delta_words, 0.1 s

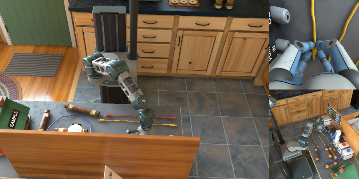R 79 1382 859, 0 100 -4, 58 3 82, 14, tips 0 -11 159, 16 0 159, 0 22 158, -22 0 158. Base. Camera 1401, 1 73 68, 100 -1 0

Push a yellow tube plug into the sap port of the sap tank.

R down 1 close 2t500501498i492500499m500500500r499500500 B500500500
